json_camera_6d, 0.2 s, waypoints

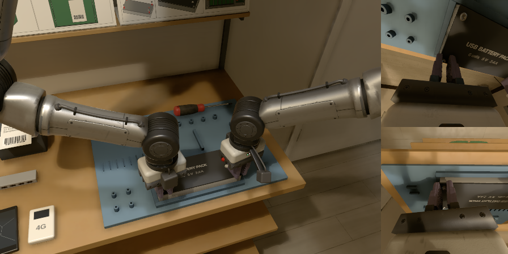R 119 106 796, -4 72 70, -87 32 -38, 13. L -65 143 746, -4 72 69, 89 -29 36, 13. Base. Camera 688, 4 -72 -69
{"right": {"position": [0.119, 0.106, 0.796], "rotation": [0.493, 0.619, -0.611, -0.869, 0.320, -0.378], "gripper": 0.013}, "left": {"position": [-0.065, 0.143, 0.746], "rotation": [-0.460, -0.627, 0.629, 0.887, -0.294, 0.356], "gripper": 0.013}, "base": [0.000, 0.000, 0.000]}

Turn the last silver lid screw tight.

{"right": {"position": [0.120, 0.106, 0.797], "rotation": [0.853, 0.386, -0.351, -0.521, 0.574, -0.632], "gripper": 0.013}, "left": {"position": [-0.065, 0.143, 0.746], "rotation": [-0.837, -0.407, 0.366, 0.546, -0.565, 0.619], "gripper": 0.013}, "base": [0.000, 0.000, 0.000]}
